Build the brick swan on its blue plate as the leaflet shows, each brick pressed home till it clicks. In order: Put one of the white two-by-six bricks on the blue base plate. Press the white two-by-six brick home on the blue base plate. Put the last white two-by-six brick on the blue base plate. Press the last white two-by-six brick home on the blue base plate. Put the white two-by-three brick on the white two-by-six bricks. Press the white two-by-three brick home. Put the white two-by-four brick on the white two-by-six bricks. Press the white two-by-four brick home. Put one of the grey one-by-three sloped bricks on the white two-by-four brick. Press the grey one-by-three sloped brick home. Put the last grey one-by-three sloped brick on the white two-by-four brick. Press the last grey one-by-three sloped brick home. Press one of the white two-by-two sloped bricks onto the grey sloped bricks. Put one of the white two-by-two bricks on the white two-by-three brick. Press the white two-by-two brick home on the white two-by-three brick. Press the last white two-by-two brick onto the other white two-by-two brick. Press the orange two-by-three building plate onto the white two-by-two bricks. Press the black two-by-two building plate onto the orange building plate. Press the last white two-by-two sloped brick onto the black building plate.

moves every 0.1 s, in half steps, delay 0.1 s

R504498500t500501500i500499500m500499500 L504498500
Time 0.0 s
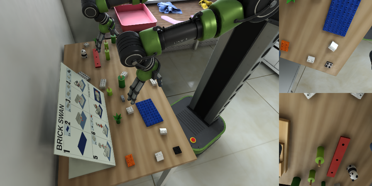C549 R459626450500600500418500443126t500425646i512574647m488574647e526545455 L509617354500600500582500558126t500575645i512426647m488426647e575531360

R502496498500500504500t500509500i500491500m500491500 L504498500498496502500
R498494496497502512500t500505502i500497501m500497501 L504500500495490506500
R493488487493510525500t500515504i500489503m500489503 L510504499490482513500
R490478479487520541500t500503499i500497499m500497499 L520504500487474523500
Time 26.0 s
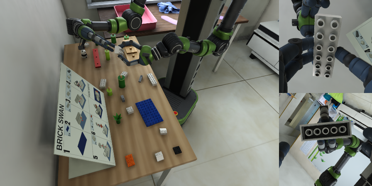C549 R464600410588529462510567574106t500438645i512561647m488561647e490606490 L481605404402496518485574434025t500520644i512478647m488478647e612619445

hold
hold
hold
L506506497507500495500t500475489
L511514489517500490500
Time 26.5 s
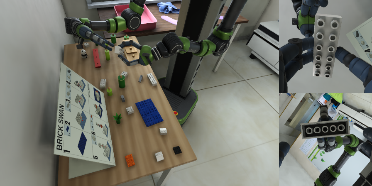C549 R463600411588529462510567574106t500438645i512561647m488561647e489606490 L481605404402496518485575435025t500521644i512478647m488478647e612619445

L521526478538498480500
L527536471558494470500
L534544466581488459500
L537548462596484451500
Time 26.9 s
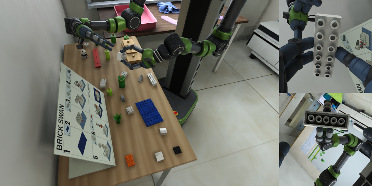C549 R463600411588529462510567574106t500438645i512561647m488561647e489606490 L485611399401506515500591460025t500521644i512478647m488478647e609618443

L537548462607478448500
L535546462609472448500
L532544465609464448500
L532540467607458448500
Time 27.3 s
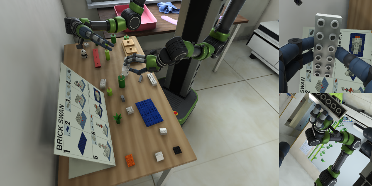C549 R463600411588529462510567574106t500438645i512561647m488561647e489606490 L491620392404527510529593523025t500521644i512478647m488478647e602617435

L530540469606452450500
L530538469604446449500
L528538469600440451500
L528536469596436449500
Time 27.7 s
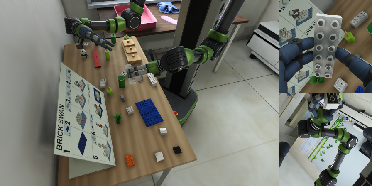C549 R463600411588529462510567574106t500438645i512561647m488561647e489606490 L495627387413549506534550579025t500521644i512478647m488478647e597615428

L527538471592432448500
L527536471588428448500
L527538473585422447500
L525538471579416447500
